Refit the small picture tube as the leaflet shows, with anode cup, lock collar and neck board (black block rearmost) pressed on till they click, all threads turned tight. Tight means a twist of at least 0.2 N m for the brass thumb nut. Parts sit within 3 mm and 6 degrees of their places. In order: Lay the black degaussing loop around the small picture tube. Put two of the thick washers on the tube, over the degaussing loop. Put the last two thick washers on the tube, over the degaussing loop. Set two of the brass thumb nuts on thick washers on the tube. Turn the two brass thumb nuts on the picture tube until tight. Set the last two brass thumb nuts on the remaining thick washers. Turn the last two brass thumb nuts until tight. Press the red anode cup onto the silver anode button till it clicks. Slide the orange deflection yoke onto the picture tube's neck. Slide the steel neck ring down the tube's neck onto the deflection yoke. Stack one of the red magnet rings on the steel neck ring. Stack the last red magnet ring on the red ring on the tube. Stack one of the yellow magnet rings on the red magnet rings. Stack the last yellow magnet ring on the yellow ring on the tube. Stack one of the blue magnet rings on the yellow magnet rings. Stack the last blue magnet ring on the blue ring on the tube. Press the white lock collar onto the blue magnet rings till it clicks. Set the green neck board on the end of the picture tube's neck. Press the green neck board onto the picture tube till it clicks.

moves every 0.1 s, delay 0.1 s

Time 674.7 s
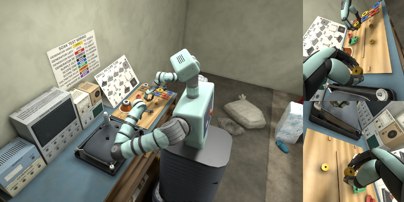C539 R497737556500600500406500466019t513524604i520555605m505555605e582711594 L482732497499600501512501401019t513477605i519445605m505445605e463712404

R477489488500505500500m500496499 L482497447499508500500
R476492487500505500500 L480498448499505500500
R476495487500505501500 L479498449e523484444
R476496487500504501500 L478499449e527483448
R476496488500504501500 L477499450500499500500e530480452
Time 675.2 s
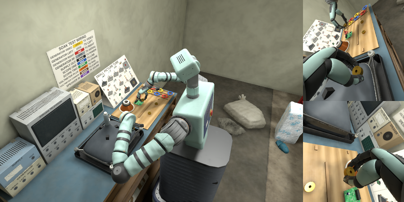C539 R486733550500600500404500474019t513524604i520555605m506555605e568711592 L472731472500600500502500400019t513477605i519445605m505445605e471706378

R476496488500505500500 L476499450500497500500e531477457
R476496488500505500500 L475499450499496500500t499491497e531477463
R476497488500505501500 L473500452499494500500e529479470
R476497488500505501500 L470499454499492500500e525483478
R476497488500505501500 L466499460499489500500
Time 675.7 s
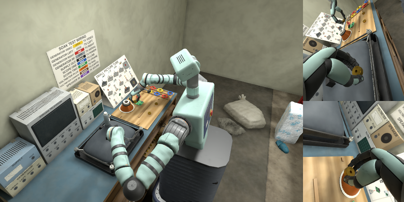C539 R470732543500600500401500483019t513524604i520555605m506555605e549713586 L457731443500600501510501400019t512477604i519445605m505445605e490692353

R476496488501504501500 L461498467499486500500
R476497488501504501500 L459498476499483501500
R476497489500505501500 L461498487499481501500
R476496489500505501500 L463498495499481501500
R477496489500505501500 L465497501500481501500
